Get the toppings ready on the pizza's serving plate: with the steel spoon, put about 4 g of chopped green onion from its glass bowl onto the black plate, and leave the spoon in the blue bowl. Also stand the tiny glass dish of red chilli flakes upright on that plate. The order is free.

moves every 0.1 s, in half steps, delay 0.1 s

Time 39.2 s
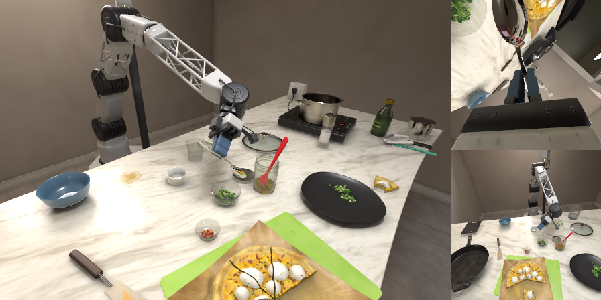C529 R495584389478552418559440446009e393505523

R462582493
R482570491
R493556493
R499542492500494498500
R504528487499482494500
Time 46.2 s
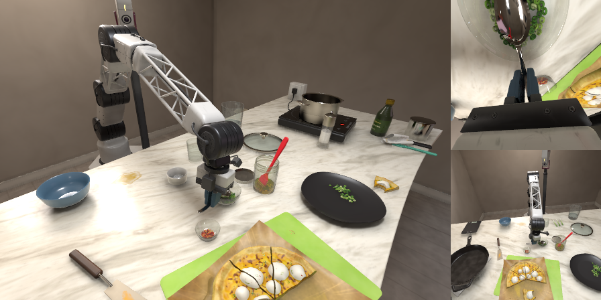C529 R494616378490599488588503452009e399521495

hold
hold
hold
hold
hold
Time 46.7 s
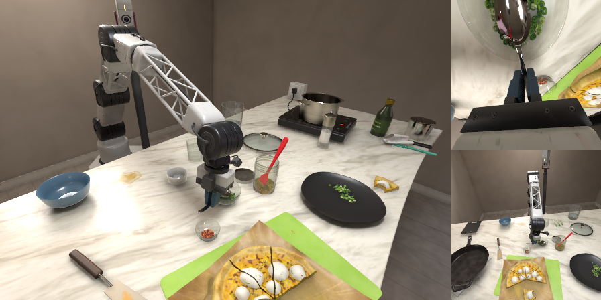C529 R494616378490599488588503452009e399521495

hold
hold
hold
hold
hold
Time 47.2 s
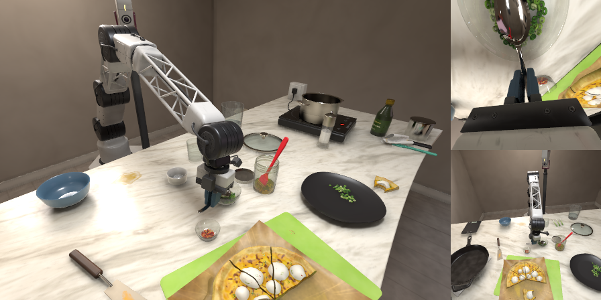C529 R494616378490599488588503452009e399521495

hold
R500482500498502500500
R498460502494506501500
R497436505486512499500
R494428509477520494500
